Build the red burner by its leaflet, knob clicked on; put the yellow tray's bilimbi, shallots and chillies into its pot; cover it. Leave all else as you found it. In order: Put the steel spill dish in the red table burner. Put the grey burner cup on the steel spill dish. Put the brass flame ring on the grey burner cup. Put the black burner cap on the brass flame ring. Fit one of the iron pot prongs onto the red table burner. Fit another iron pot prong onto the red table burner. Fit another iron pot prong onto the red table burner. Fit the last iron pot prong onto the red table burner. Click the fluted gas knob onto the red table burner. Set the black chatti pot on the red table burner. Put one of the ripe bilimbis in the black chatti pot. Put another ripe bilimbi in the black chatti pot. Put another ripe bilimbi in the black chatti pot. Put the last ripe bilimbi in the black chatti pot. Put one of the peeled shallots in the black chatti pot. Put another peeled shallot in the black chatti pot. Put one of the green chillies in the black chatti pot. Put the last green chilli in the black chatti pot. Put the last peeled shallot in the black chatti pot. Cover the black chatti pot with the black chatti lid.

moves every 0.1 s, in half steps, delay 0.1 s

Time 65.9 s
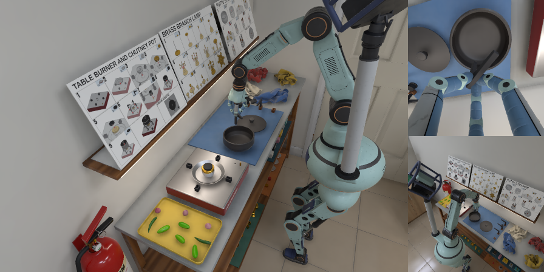C538 R525691532492600505407495464003t500486646i505504645m494504644e597579507

R426494422497472505500i485482486m513484488
R426494424496472507500
R428494424496472507500
R428494424497472505500
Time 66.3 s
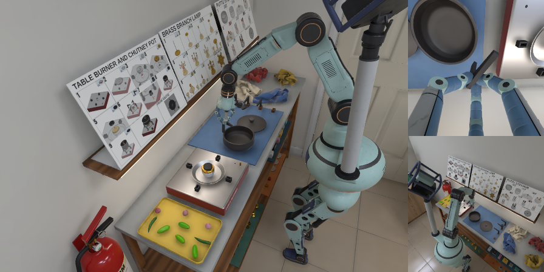C538 R509690514488599501417491445003t500486646i505504645m494504644e589583503

R426494424498472508500
R428496424498472508500i486481486m512484489
R428494422498472508500
R428494424498474508500
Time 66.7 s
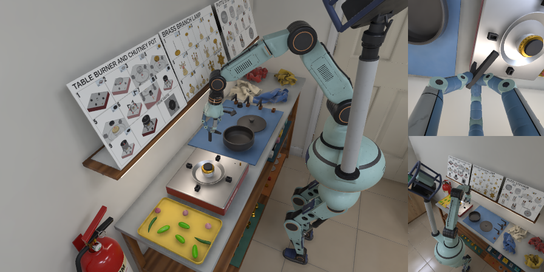C538 R493689497484599497431487429003t500486646i505504645m494504644e580588498

R428498424500472508500
R431516427500474508500
R440536435500478508500
R454548454499484506500t500524485i487481486m511484489
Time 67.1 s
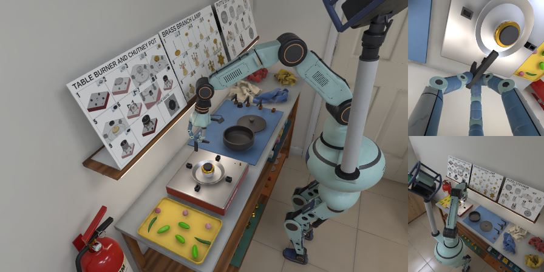C538 R477689480480598494448484416003t500486646i505504645m494504644e570597492

R475548474499490504500
R490530490
hold
Ri488481487m510484490
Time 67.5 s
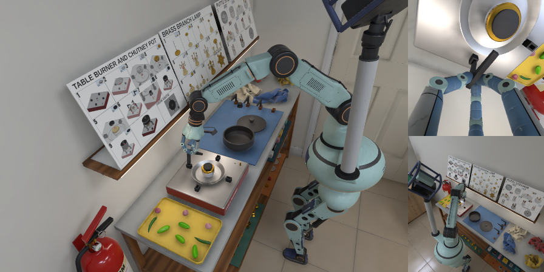C538 R470698473478597492456483412003t500486646i505504645m494504644e564605488

hold
hold
R498504500
R498510500502500502500
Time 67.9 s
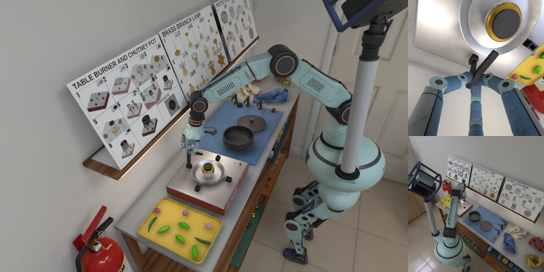C538 R471699473478597492456482412003t500486646i505504645m493504644e564604489

R500510500
R500506500
R502504502
R502502502502500498500m509483490
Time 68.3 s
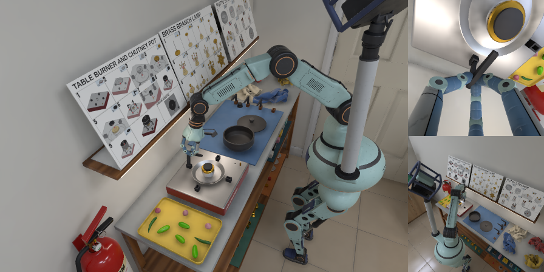C538 R470701473477597492456483412003t500486646i505504645m493504644e564605488

R499502496509500496500
R494504489516500491500
R491508484520500490500
R491508484520500490500
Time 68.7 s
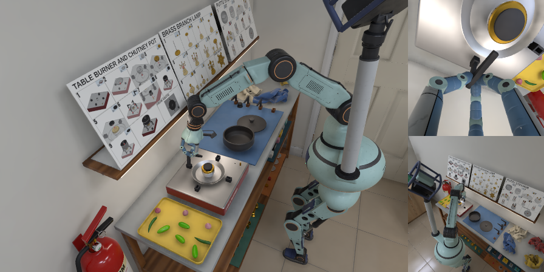C538 R470701472481598500455492411003t500486646i505504645m493504644e562607486

R496504491
hold
R500498500502500500500
Rt501525484i488482488
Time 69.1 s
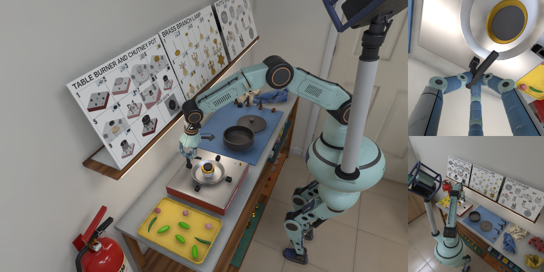C538 R469702470485599507455500411003t500486646i505504645m493503644e559612482

hold
R500502500
R500512500
R500522500t500519488i489490491m509491493
